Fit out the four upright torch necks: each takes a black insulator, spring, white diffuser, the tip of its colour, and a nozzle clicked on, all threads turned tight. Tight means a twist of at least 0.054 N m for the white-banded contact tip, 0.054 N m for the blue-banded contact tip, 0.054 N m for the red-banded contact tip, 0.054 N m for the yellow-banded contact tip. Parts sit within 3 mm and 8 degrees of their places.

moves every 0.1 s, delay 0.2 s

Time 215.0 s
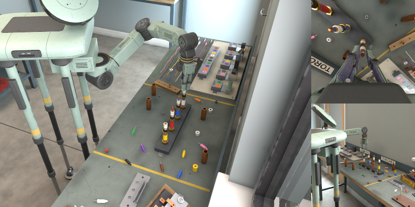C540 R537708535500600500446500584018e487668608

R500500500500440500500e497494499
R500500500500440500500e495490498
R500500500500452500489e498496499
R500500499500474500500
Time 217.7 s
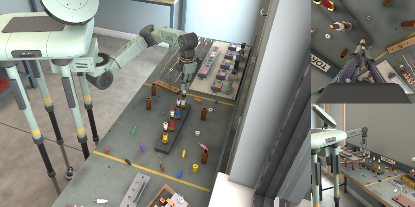C540 R537708535500600500476500597006e492677608

R500498500500561500500e500498499
R500498500500560501500e502502499
R500499500500561500500e501500499
R500499499500560500500e499497499
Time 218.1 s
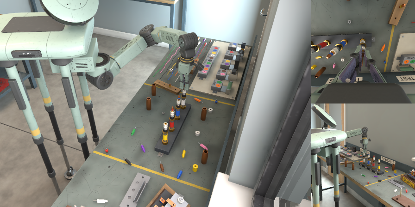C540 R537708535500600500561500579006e492677608

R500499499500560500500e500499499
R500499499500560500500e501500499
R500499499500560500500e502502499
R499499499500560500500e499498500
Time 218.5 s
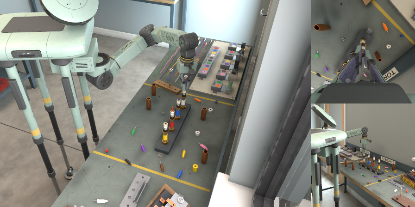C540 R537709535500600500600500501006e492677608

R499499500500561500500e500499499
R499499500500560500500e499498500
R499499500500560500500e502502499
R499499500500560500500e501500499
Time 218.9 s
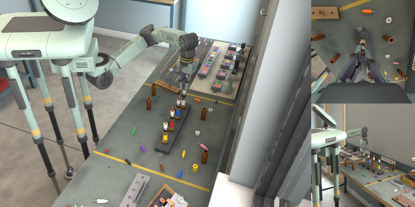C540 R537709534500600500555500416006e492676608

R499499500500561500500e500498499
R499499500500560500500e499499500
R499499500500560500500
R499499500500557500500
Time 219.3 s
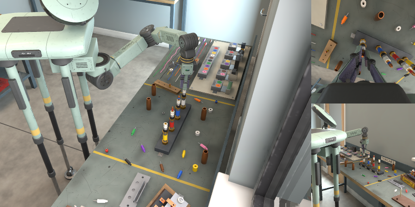C540 R537709534500600500481500402006e492677608

R499499500500536500500
R500499500500514500500
hold
hold
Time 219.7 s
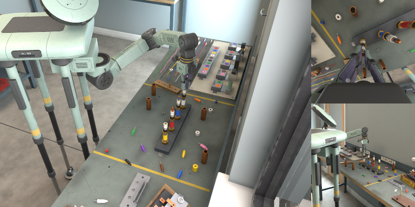C540 R536709534500600500424500434006e495682607

R500499500500500500512
hold
hold
hold
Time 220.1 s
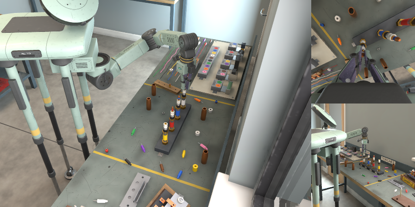C540 R536708534500600500424500435015e495681607

R500500500500496500500
R500500500500475500500
R500500500500453500500e490481502
R500500500500443500500
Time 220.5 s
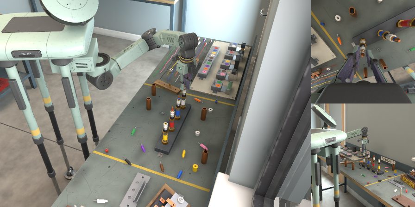C540 R536708534500600500435500424018e494680607

R501499500500440500500
R501499500500441500500
R501500500500439500500
R500500500500439500500e494490500
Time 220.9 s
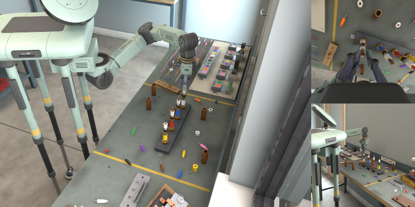C540 R537708534500600500515500401018e489671607

R500499500500440500500e499499501
R501500501500441500500e498499501
R501500501500440499500e499500501
R500500501500440500500e501503501
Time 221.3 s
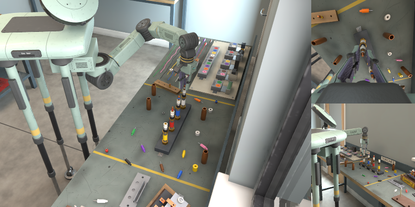C540 R537708534500600500591500459018e487668607

R500500501500439500500e500501501
R500500501500440500500e500501501
R500499500500440500500e498497500
R500500500500440500500e500501501
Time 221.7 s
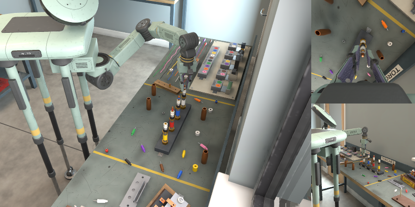C540 R537708535500600500589500545018e487668607

R500500501500440500500e501503501
R499500501500441500500e499499501
R499500500500440500500e500500500
R499500500500441500500e499498500
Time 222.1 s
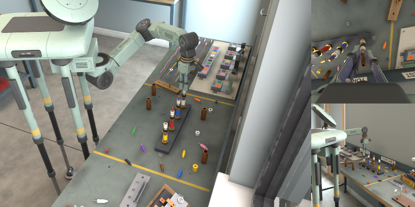C540 R537708535500600500532500595018e487668608

R499500500500441500500e500500500
R499500500500441500500e500499499
R499500499500439500500e499499500
R500500500500440500500e501502500
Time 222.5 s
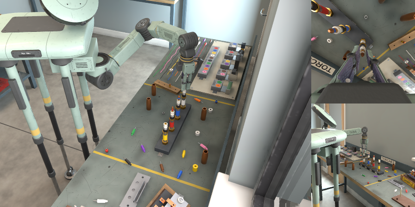C540 R536708535500600500447500585018e487668608

R500500500500440500500e498496499
R500500499500440500500e499497499
R499499499500445500489e497493498
R500500499500462500500
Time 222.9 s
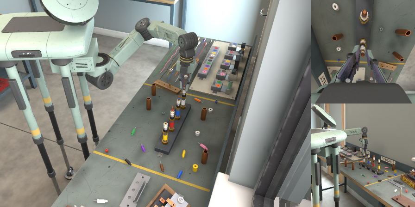C540 R536708535500600500401500513018e486667608

R500500500500482500500
R500500500500494500500
hold
hold
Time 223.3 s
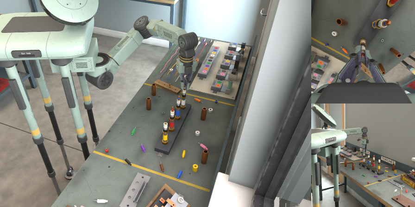C540 R536708535500600500403500476007e485664607

R500500500500525500497
R500500500500550500500
R500500501500561500500e515527503
R500500501500559500500
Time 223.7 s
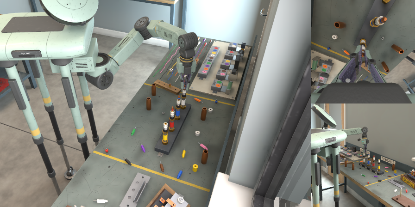C540 R536708535500600500403500522006e487668608

R500500501500561501500
R500500500500561501500e505509500
R500500500500561500500e500500500
R500500500500559500500e499500501
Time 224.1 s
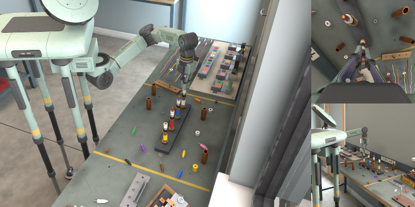C540 R537708535500600500457500590006e492676608

R500500500500560500500e501502500
R500500500500561500500e501502500
R500500500500559500500e499498500
R500500500500560501500e501501499
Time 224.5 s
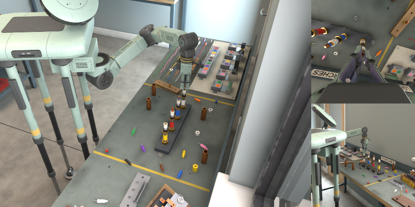C540 R537708535500600500533500594006e492676608

R500500500500560501500e499498500
R500500499500560500500
R500500499500561500500e500500500
R500500499500561501500e500498499
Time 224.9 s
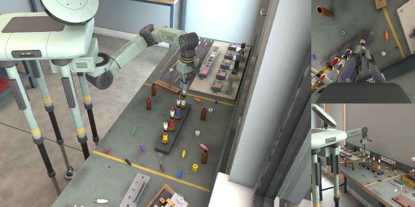C540 R537708535500600500597500523006e492677608

R500500499500560500500e499498500
R500500499500560500500e501503500
R499500499500560500500e501502500
R499500500500560500500e499498500
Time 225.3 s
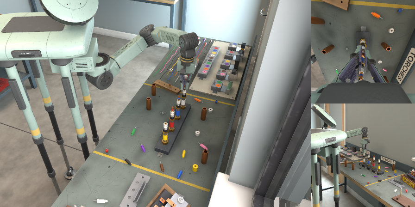C540 R537708534500600500579500439006e492677607

R499500500500560500500e500499500
R499500500500560500500e499497500
R499500500500560500500e502502499
R499500500500560500500e500500499
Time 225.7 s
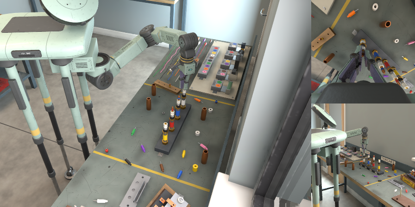C540 R537708534500600500514500401006e492676608

R499500500500561500500e502504499
R499500500500557500500
R500500500500536500500
R500500500500513500500
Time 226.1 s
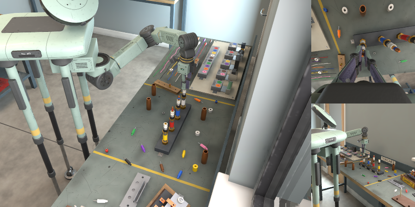C540 R536708534500600500433500426006e493679607

hold
hold
hold
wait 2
R500501500
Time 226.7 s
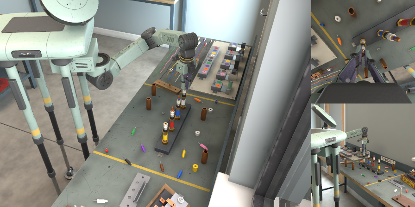C540 R536708534500600500425500434006e494680607

hold
hold
R500501500500500500512
hold
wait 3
